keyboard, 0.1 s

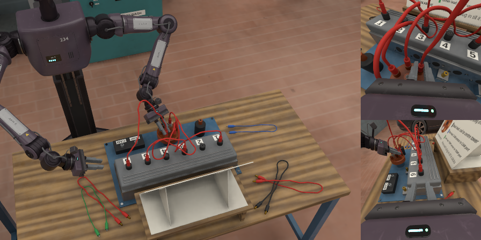R -333 1388 944, 83 49 27, 31 0 -95, 23. L -56 1468 1190, 50 58 -64, -78 0 -62, 14. Base. Camera 1590, 1 76 65, 100 -1 0

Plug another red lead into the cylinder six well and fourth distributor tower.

L> r2 x13
